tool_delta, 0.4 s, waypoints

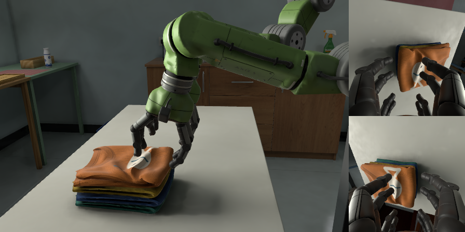R -22 273 707, -29 96 0, 94 29 -17, 62, tips 18 -39 147, 18 39 147, -18 38 147, -18 -38 147. L -44 273 590, -28 96 9, -94 -29 17, 61, tips 19 39 147, 18 -38 147, -18 -38 147, -18 38 147. Base. Camera 413, -1 31 95, 100 3 0

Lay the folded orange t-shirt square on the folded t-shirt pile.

R513484473502500500554t500471499i500529499m500529499r500471499 L515516473498500500554t500529499i500471499m500470499r500530499 B500500500
